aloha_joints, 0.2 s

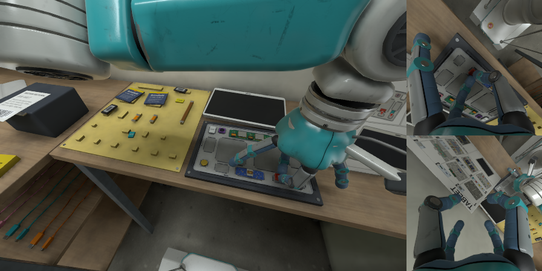R joints 117 52 -85 98 110 -102 -23, 441 -182 382, 10 -26 -96, 1 97 -26, 60, tips 0 -37 123, 36 0 123, 0 36 123, -36 0 123. L joints 62 0 -70 85 56 -96 90, 319 -85 26, 0 0 -100, -100 1 0, 0, tips 0 6 122, 86 0 116, 0 -7 122, -86 0 116. Torso joints 429. Base. Head 13 46. Camera 156 18 259, 68 16 -72, 22 -97 0
[1.077, -0.006, -1.228, 1.486, 0.977, -1.677, 1.579, 0.00, 0.000, 0.006, 0.122, 0.086, 0.000, 0.116, 0.000, -0.007, 0.122, -0.086, 0.000, 0.116, 2.044, 0.914, -1.476, 1.706, 1.912, -1.781, -0.394, 0.47, 0.000, -0.037, 0.123, 0.036, 0.000, 0.123, 0.000, 0.036, 0.123, -0.036, 0.000, 0.123, 0.429, 0.000, 0.000, 0.000, 0.227, 0.797]

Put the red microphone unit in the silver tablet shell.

[1.072, -0.005, -1.231, 1.486, 0.974, -1.673, 1.578, 0.00, 0.000, 0.004, 0.121, 0.085, 0.000, 0.117, 0.000, -0.004, 0.121, -0.086, 0.000, 0.116, 2.044, 0.914, -1.476, 1.707, 1.912, -1.781, -0.394, 0.47, 0.000, -0.036, 0.123, 0.037, 0.000, 0.123, 0.000, 0.037, 0.123, -0.037, 0.000, 0.123, 0.429, 0.000, 0.000, 0.000, 0.224, 0.795]
